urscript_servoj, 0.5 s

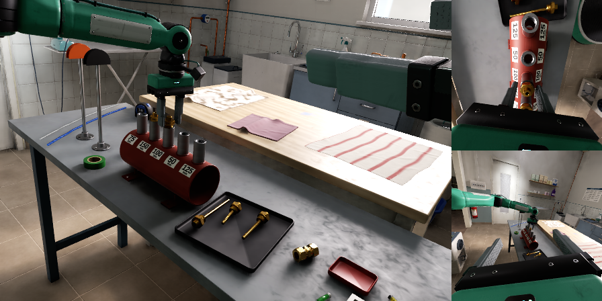R joints 37 25 -14 128 -88 65 -36, 480 -51 1282, 15 99 -7, 94 -12 33, 110. L joints 83 59 -90 64 90 -83 -82, 660 578 994, 0 0 -100, -100 -6 0, 39. Torso joints 715. Camera 247 -172 1291, 58 71 -40, 80 -60 11
servoj([0.6396, 0.4381, -0.2478, 2.2321, -1.5309, 1.1369, -0.6344]) # right
rq_move(0) # right
servoj([1.4529, 1.0383, -1.5718, 1.1120, 1.5630, -1.4515, -1.4355]) # left
rq_move(165) # left
set_torso([0.715])

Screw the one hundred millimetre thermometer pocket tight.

servoj([0.6364, 0.4381, -0.2483, 2.2324, -1.5314, 1.1362, -0.6372]) # right
servoj([1.4375, 1.0394, -1.5511, 1.1154, 1.5470, -1.4546, -0.2361]) # left
set_torso([0.716])
